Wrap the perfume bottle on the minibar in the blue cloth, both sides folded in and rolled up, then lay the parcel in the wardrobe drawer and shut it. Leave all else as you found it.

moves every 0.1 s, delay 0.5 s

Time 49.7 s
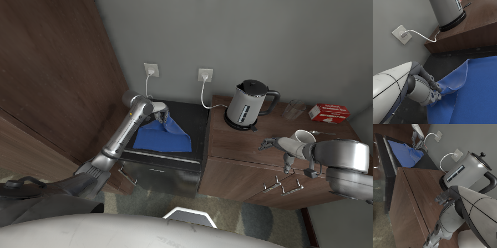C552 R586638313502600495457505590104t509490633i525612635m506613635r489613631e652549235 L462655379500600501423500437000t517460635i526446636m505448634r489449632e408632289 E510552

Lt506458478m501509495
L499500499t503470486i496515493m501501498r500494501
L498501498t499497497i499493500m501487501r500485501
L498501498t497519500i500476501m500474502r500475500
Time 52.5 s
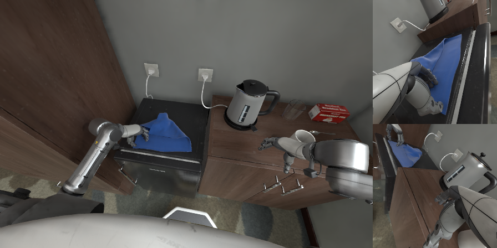C552 R586638314502600495457505590104t509490633i525612635m506613635r489613631e652549236 L432668352500600500423500437046t514480634i525418636m506418636r489418631e390633256 E510552

L500504499t501495500i500505500m500504500r500505500
hold
L501503500i500505500m500504500r500505500
L501503500t501495500i500505500m500504500r500505500
L501504500i500505500m500504501r500505500
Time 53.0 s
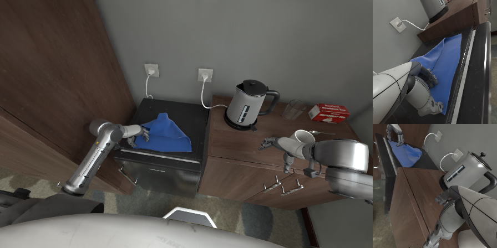C552 R586638314502600495457505590104t509490633i525612635m506613635r489613631e652549236 L432669353500600500423500437046t513480634i525419635m507419635r489418631e390633256 E510552

L501503500t501496500i500505500m500504501r500505500
L501503500t501495500i500505500m500504500r500505500
L501504500t501495500i500505500m500505500r500505500
L501504500t501495500i500505500m500505500r500505500
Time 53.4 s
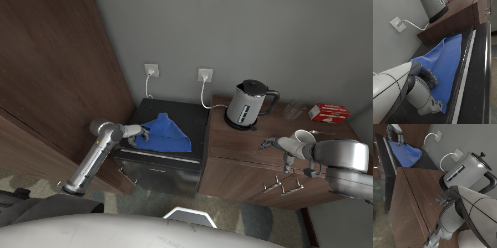C552 R586638314502600495457505590104t509490633i525612635m506613635r489613631e652549236 L433669353500600500423500437038t514477634i525423635m507423635r489423631e390633256 E510552

L501504501t501495500i500505500m500504500r500505500
Lt501494500i500505500m500505500r500505500
L500504500t501494500i500505500m500504500r500505500
L500504500t501494500i500506500m500504500r500505500
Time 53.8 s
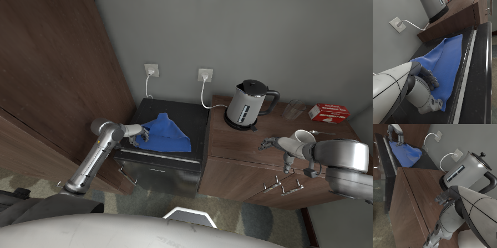C552 R586638314502600495457505590104t509490633i525612635m506613635r489613631e652549236 L433669353500600500423500437030t515474634i525429636m507428635r489430631e390633257 E510552

L501504500t501494500i500506500m500505500r500505500
L501504500t501494500i500506500r500505500
L501504500t501494500i500506500m500504501r500505500
L500504500t501493499i500507499m500505500r500505500
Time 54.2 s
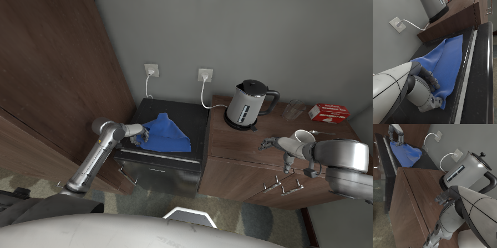C552 R586638314502600495457505590104t509490633i525612635m506613635r489613631e652549236 L434669354500600500423500437018t515469635i525435636m507435635r489437631e391634258 E510552

Lt501493500i500507499m500505500r500505500
Lm500506500
Lt500498499m500505500
Lt501496498i499503499
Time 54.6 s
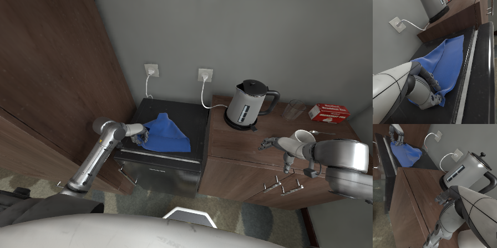C552 R586638314502600495457505590104t509490633i525612635m506613635r489613631e652549236 L435669355500600500423500437008t516464635i525441636m507439635r489443631e391634259 E510552

Lt502480494i497510496m499504497
L499503499t504466487i495517493m499508495
L501498500t506455478i493523489m499511493
L504490503t506457478
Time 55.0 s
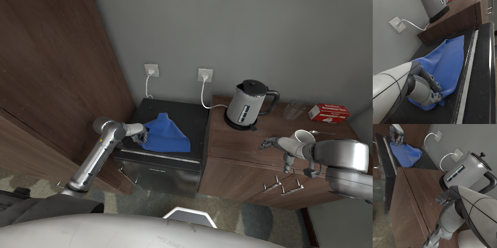C552 R586638314502600495457505590104t509490633i525612635m506613635r489613631e652549236 L435668355500600500423500437002t516462636i526445636m507444636r489448632e391634259 E510552

L508480507t506457478
L512472510t506457478m499511494
L515470513t506457478
L518471517t506457478
L522473521t506457477e514498534
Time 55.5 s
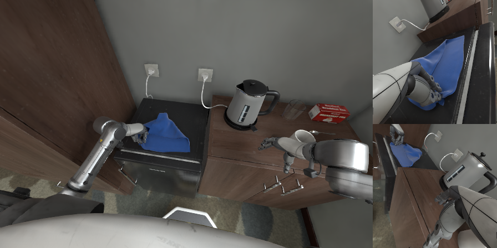C552 R586638314502600495457505590104t509490633i525612635m506613635r489613631e652549236 L435668355500600500423500437000t517461635i526446636m506446635r489448631e392634259 E510552

L525476523t506457477
L528485524t506457477
L529495524t506457477
L528503523t506457477
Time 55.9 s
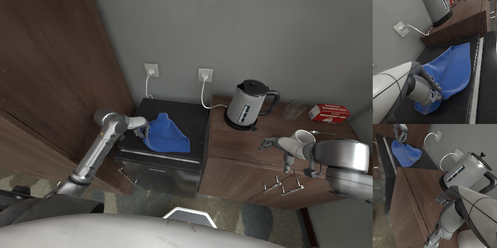C552 R586638314502600495457505590104t509490633i525612635m506613635r489613631e652549236 L440658359500600500423500437000t517460635i526446636m505447635r489448631e392633267 E510552

L524509520t506457477
L519513514t506457477
L513514510t506457477
L508513506t506457477
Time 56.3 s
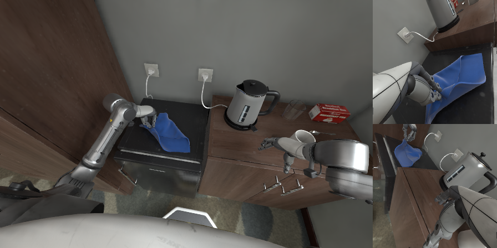C552 R586638314502600495457505590104t509490633i525612635m506613635r489613631e652549235 L453649370500600499423499437000t517460635i526446636m504447635r489448631e401631285 E510552

L506509504t506457477
L503504502t506457477
Lt506457477
Lt506457477
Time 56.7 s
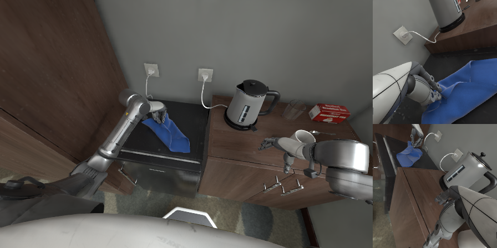C552 R586638313502600495457505590104t509490633i525612635m506613635r489613631e652549235 L462653378499600499423499437000t517460635i526446636m504447635r489448631e408631290 E510552

Lt506457477
L499500499t506457477
Lt506457477
Lt506457477
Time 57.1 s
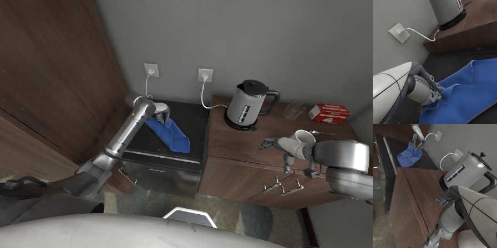C552 R586638313502600495457505590104t509490633i525612635m506613635r489613631e652549235 L465657380500600500423500437000t517460635i526446636m504447635r489448631e409632291 E510552

Lt506457477
Lt506457477
Lt506457477
Lt506457477
Lt506457477
Lt506458478
Lt503471486i496511495m502502497r500493501
L500500500t499498497i499492500m502487500r500485501
L501501501t497518500i499483500m502475501r500474500
L501501501t496523500i499479500m500477501r500480500
L501501501t497521500i499480499m500484501r500490499
L502501501t499508499i500490499m500495500r500495499
L506500504t500501500i500497499
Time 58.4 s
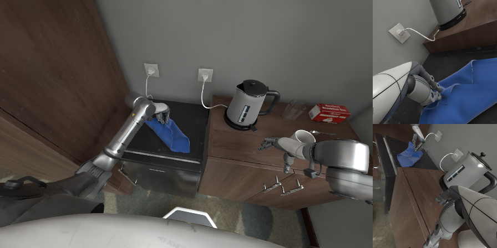C552 R586638313502600495457505590104t509490633i525612635m506613635r489613631e652549235 L465657380500600500423500437000t517459635i526443636m506445634r489445632e409632291 E510552

L509500507t500498500r500497500
L511500509
L512499509t500499500
L514496508500497500500
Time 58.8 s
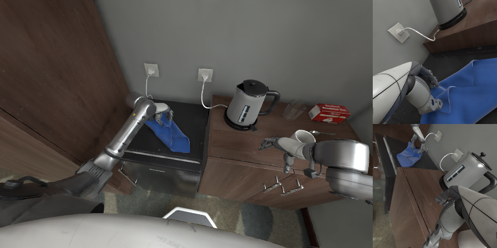C552 R586638313502600495457505590104t509490633i525612635m506613635r489613631e652549235 L465658381500600500423500437041t514478634i525423636m506421635r489423632e410632291 E510552

L516492505500494500500
L515485498501489500500e521506499
L512480491501484500500
L510482486500481499500
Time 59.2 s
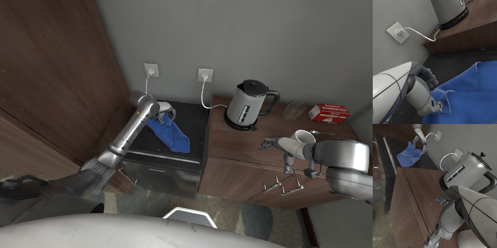C552 R586638313502600495457505590104t509490633i525612635m506613635r489613631e652549235 L470658384500600500423499437044t514479634i525420635m507419635r489419631e414631295 E510552

L509488483500481500500
L508496482500482500500
L508500481500482500500e513509484
L508502481500481501500e506506488
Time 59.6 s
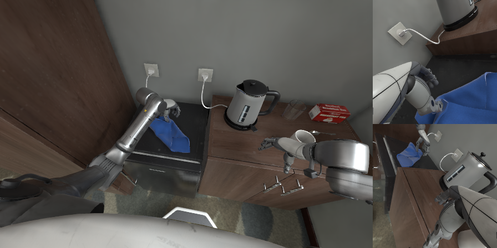C552 R586638313502600495457505590104t509490633i525612635m506613635r489613631e652549235 L476655386500600500429499430043t514479634i525420635m507419635r489419631e420632296 E510552

L507503480500481501500e502504490
L507503481500482500500e502503492
L507503481499482500500e504503493
L507503481499482500500e505502495
